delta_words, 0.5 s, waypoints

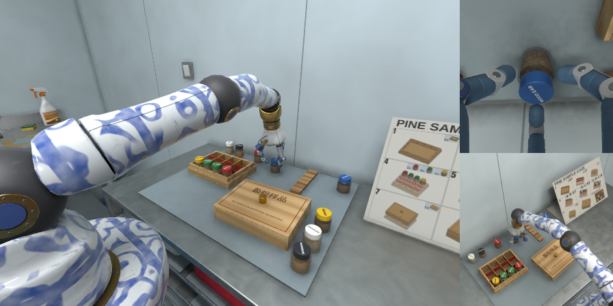R 164 370 776, 15 97 18, -31 -12 94, 49, tips 0 -32 147, 28 16 147, -29 17 147. Base. Camera 1282, -2 39 92, 100 5 0

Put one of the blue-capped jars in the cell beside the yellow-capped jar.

R right 0 tipaway 0 close 15t500509500i494496500m508495500 B500500500
